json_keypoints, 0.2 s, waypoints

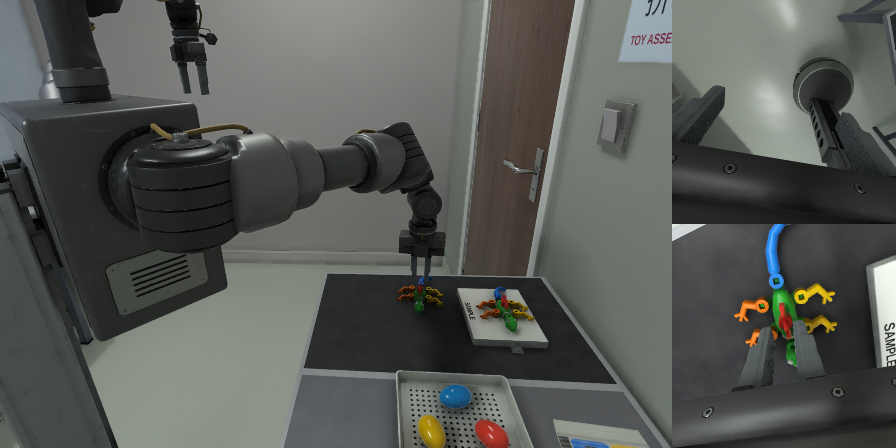R 664 -145 65, 0 0 -100, 56 -83 0, 20. L 410 470 531, 0 0 -100, 0 -100 0, 110. Base. Camera -70 -653 590, 61 69 -39, 74 -67 -4
{"right": {"points": [663.5, -145.3, 184.7, 653.1, -128.9, 64.7, 675.1, -161.9, 64.8]}, "left": {"points": [409.9, 469.6, 651.3, 409.8, 404.6, 531.3, 409.8, 534.6, 531.2]}, "base": [0.0, 0.0, 0.000]}

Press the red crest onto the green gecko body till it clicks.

{"right": {"points": [658.5, -131.1, 217.0, 636.7, -98.1, 96.9, 681.0, -164.3, 97.0]}, "left": {"points": [409.0, 469.6, 651.5, 409.0, 404.5, 531.5, 409.1, 534.5, 531.5]}, "base": [0.1, 0.0, 0.000]}
